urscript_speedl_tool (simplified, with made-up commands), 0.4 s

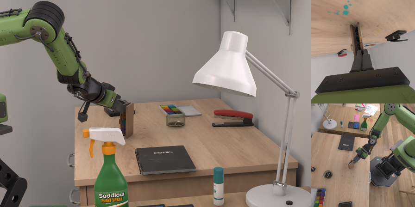R -131 411 1687, 48 54 69, -78 -10 62, 6. Camera 518, -1 23 97, 100 3 0

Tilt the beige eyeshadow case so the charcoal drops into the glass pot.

speedl(in_tool([0.001, -0.005, -0.002, -0.06, -0.01, -0.03]), a=5)
rq_move(254)
